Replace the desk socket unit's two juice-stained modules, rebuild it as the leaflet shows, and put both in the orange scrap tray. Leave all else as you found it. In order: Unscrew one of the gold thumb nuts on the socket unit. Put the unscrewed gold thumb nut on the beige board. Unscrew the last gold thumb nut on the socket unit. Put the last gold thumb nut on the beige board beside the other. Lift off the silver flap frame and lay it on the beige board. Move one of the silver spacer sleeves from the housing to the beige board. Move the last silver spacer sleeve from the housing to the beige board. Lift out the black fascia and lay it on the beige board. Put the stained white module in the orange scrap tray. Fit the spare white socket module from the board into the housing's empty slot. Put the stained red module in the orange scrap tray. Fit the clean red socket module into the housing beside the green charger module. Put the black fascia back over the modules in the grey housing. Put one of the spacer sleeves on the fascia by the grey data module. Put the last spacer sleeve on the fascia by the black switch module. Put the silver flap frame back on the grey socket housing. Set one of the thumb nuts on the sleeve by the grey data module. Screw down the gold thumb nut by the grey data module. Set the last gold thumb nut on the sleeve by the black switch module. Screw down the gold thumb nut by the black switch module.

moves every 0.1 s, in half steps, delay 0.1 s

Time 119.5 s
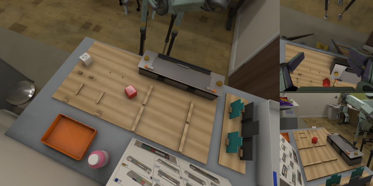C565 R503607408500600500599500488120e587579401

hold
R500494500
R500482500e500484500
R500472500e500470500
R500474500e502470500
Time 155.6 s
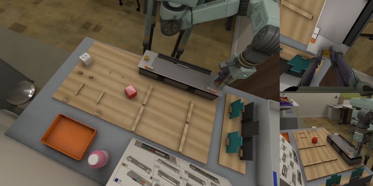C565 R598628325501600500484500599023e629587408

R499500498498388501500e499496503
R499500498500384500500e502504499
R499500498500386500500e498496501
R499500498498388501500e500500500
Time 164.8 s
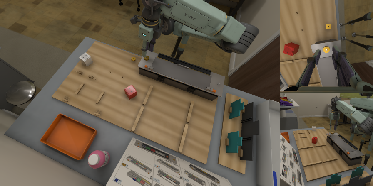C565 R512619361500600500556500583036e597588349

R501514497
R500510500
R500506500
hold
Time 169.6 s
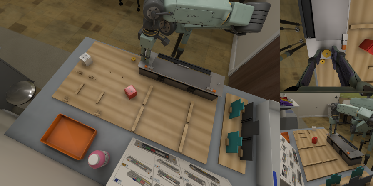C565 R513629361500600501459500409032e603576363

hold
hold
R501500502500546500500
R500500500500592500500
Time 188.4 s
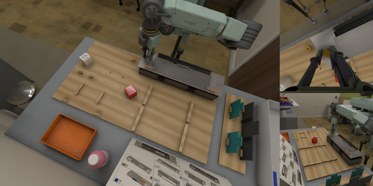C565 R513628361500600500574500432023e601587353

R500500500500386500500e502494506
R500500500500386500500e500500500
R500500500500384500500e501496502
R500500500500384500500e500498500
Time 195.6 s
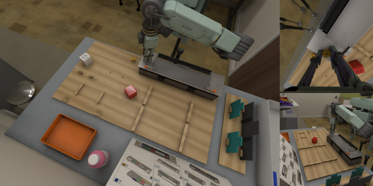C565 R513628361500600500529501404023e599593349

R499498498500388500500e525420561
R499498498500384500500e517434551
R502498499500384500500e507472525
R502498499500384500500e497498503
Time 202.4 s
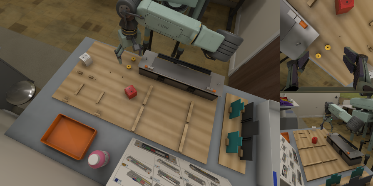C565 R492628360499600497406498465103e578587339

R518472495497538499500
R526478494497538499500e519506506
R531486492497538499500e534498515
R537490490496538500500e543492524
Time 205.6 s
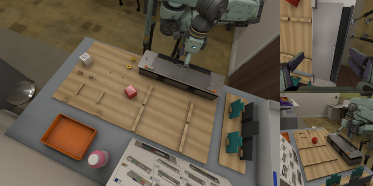C565 R555623345493598483531518593119e631595399

R508514499e502496523
R504514500499504498500e502500512
R500510500
R500504500
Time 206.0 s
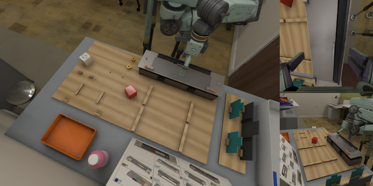C565 R556626345493598483538519590119e632595403

R500502500
hold
hold
hold
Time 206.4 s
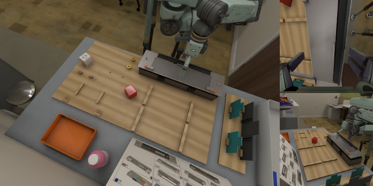C565 R556626345493598482538519590119e632596403

R499510498
R499522496
R498532494
R498536494
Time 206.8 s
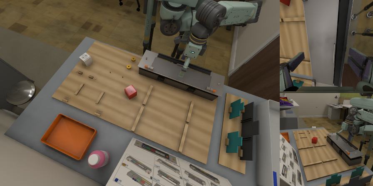C565 R556629344493598483538519591119e632597403

R496532495
R498526494
R497516493
R497506493
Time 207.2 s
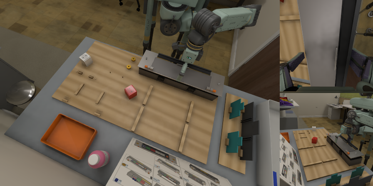C565 R556636343493598483538519590119e633600402

R498502494502500499500
R499502498506500498500
R499504498507500497500
R500504500509500496500
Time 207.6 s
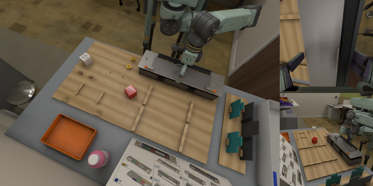C565 R555636342494599485538516591120e632599400

R500504500509502496500
R500504500507502497500
R500504500504500499500
hold
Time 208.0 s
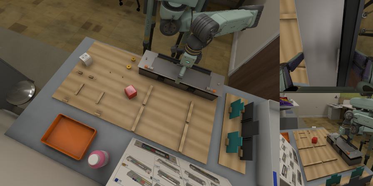C565 R555637343496600491539510592119e631597397

R500500500
R500500500500500500495
hold
hold
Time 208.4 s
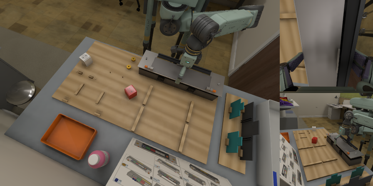C565 R555638342496600491539510592119e631597397

hold
hold
hold
hold
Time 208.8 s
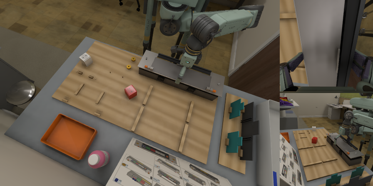C565 R555638343496600491539510592119e631597397

hold
hold
hold
R500496500
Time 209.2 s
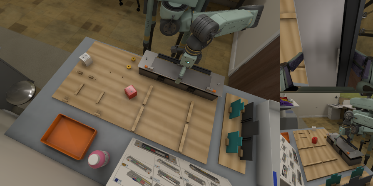C565 R555638343496600491539510592119e631597397

R500492500
R500484500
R500476500
R500470500
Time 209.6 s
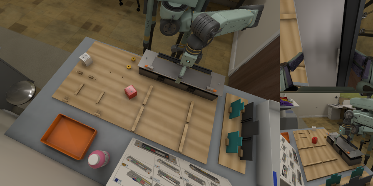C565 R555636343496600491539509592118e631597397

R500464496
R495460481
R488462457
R481474432502500499500
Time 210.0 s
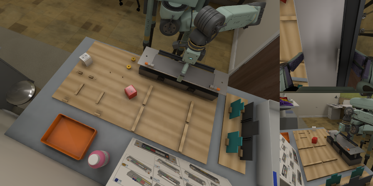C565 R555629340496600491539509592118e629593395

R479488416e466474434
R475504407e465482430
R475516407e466494432
R475524405497500499500
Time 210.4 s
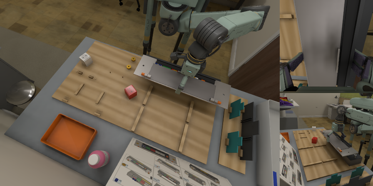C565 R550628322497600493539508592118e623589382

R475526407
R475526407
R475528405498500501500
R475528407500500500500
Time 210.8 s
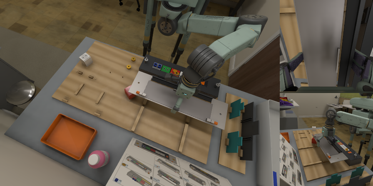C565 R545634303497600493539507592118e615590367

R475528407
R476528409
R477532412
R480540426
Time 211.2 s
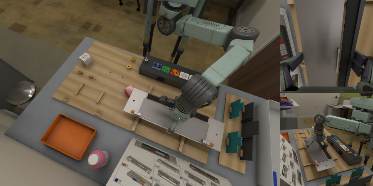C565 R540641283497600495539506592118e604593353

R486546446
R492540467497500499500
R496528484
R499518496
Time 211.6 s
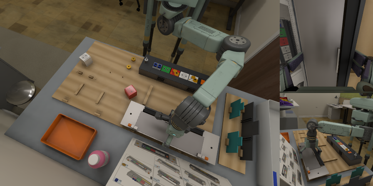C565 R537650273498600494539506592118e597598345

R500510500
hold
R500500500500500500500
R500500500
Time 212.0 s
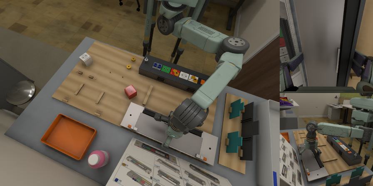C565 R537652273498600494539506592119e597600345

hold
R500502500498500501510
hold
hold
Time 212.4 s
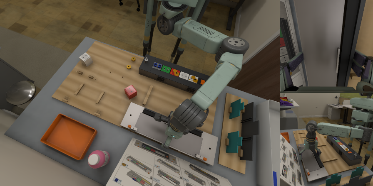C565 R537652272498600495539506592120e596600344

hold
hold
hold
R500500500496500501500
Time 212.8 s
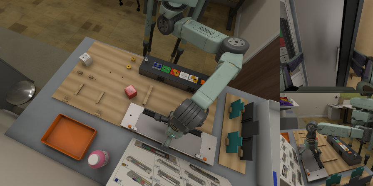C565 R537652272498600494539506592120e596600344

R500498500494500502500
R500498500493500503500
R500498500493500503500
R500498500493500503500
